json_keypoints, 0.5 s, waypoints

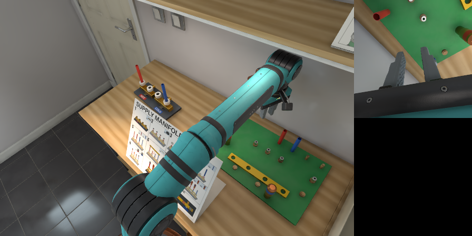R 799 43 178, 0 1 -100, -95 31 0, 27. Base. Camera 269 -177 833, 32 54 -78, 76 -64 -13
{"arm": {"points": [799.5, 41.8, 298.2, 821.8, 35.2, 178.1, 777.0, 49.9, 178.2]}, "base": [0.0, 0.0, 0.000]}

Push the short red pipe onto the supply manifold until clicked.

{"arm": {"points": [833.2, -36.1, 259.9, 855.7, -43.5, 139.9, 810.9, -28.8, 139.9]}}
